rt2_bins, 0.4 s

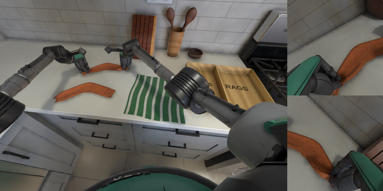R 704 -38 930, 3 13 -99, 100 5 3, 0, tips 16 38 125, 21 52 126, 4 50 124, -13 47 122, -28 49 109. L 721 181 931, 2 -14 -99, -99 15 -4, 0, tips 15 -38 125, 22 -51 126, 4 -49 125, -12 -47 122, -28 -49 109. Base. Camera 91 -19 1388, 61 -15 -78, -23 -97 1

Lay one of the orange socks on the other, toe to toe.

0 119 135 167 128 128 126 255 128 128 128 128 128 128 128 128 128 128 128 128 128 128 128 121 135 167 128 128 126 255 128 128 128 128 128 128 128 128 128 128 128 128 128 128 128 128 128 128
